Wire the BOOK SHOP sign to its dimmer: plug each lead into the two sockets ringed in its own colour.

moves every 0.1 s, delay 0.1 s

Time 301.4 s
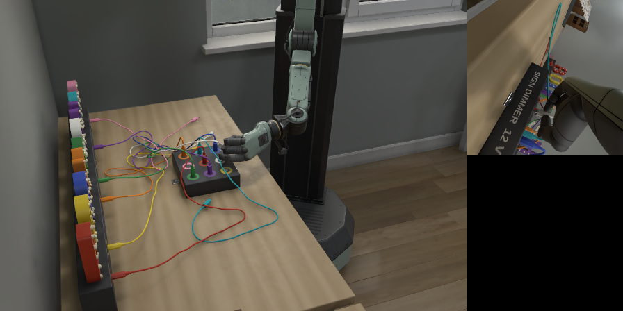C533 R495692550405522521477493403000t520543628i524568630m508554576r486552567e569639644

R500506501
R500506501
R500507501
hold
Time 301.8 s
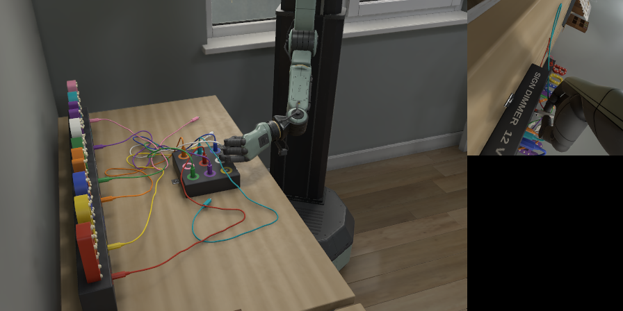C533 R496693550405522520477493403000t519543628i524568630m508554576r486552567e569639643

hold
hold
R500503503
R500500503
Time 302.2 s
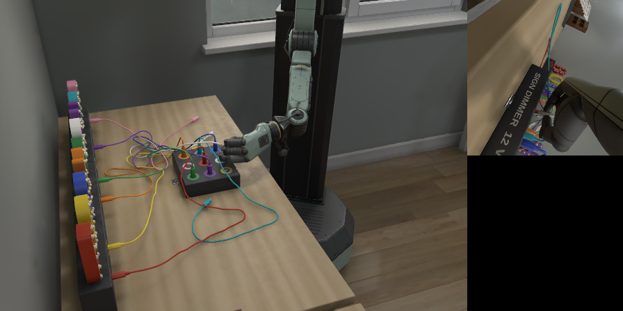C533 R496693549405522520477493403000t518543628i524568630m508554576r486552567e569639643

R499498502
R499496501
R496497499
R493498498
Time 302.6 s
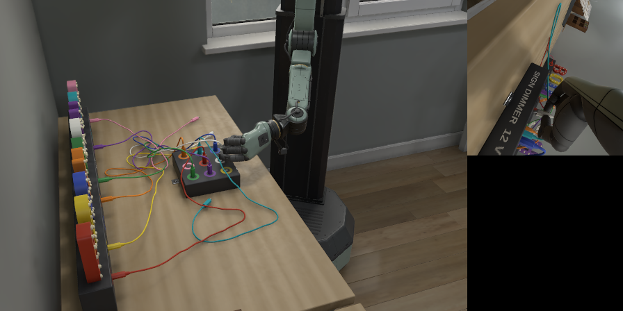C533 R495692550405523521477493403000t521543628i525568630m508554576r486552567e569639644

R495500498
R499502499
R500503500
R500503501
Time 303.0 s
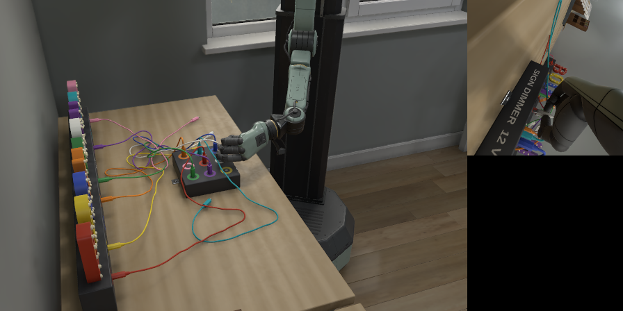C533 R494692549405522521477493403000t521543628i525568630m508554576r486552567e569639643

R500503500
R500504500
R500505501
R500506501
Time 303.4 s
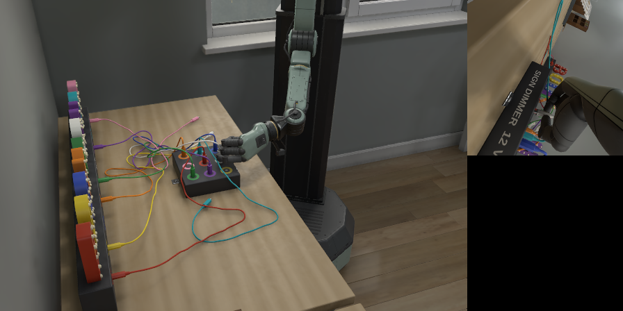C533 R494693549405522520477493403000t520543628i524568630m508554576r486552567e569639643

R500506502
R500506502
hold
hold
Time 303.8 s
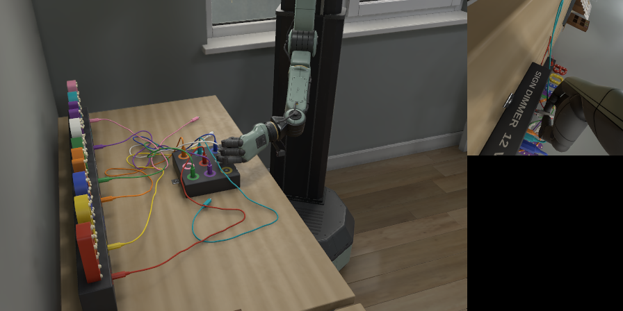C533 R494693549405522520477493403000t519543628i524568630m508554576r486552567e569639642

hold
R500502503
R500499503
R499497502
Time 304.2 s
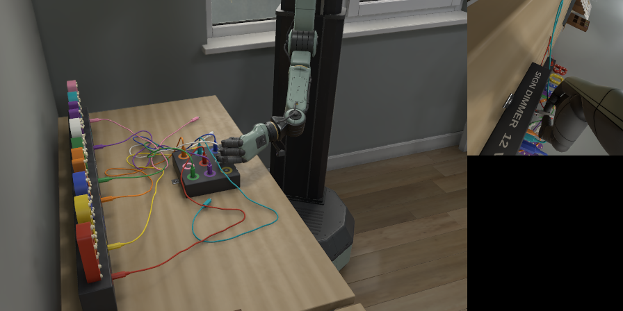C533 R494693549405523520477493403000t519543628i524568630m508554576r486552567e569639642

R500496502
R502496501
R503498501
R502500501
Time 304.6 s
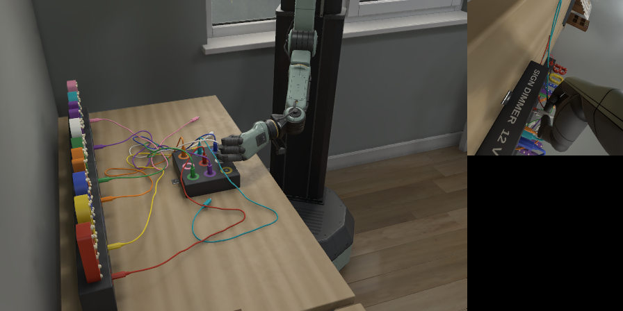C533 R494692550405523521477493403000t521543628i525568630m508554576r486552567e569639644

R501502500
R501503500
R500503500
R500503500
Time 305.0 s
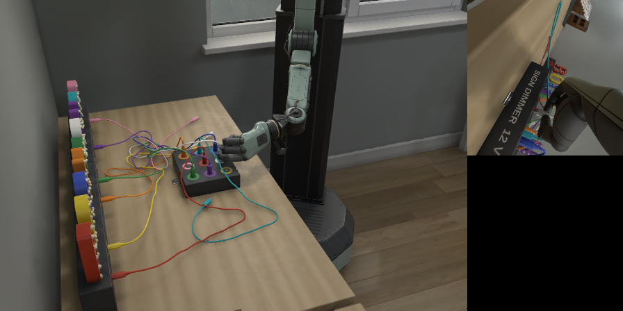C533 R495692550405522521477493403000t521543628i525568630m508554576r486552567e569639644

R500504500
R500505500
R500506501
R500507501
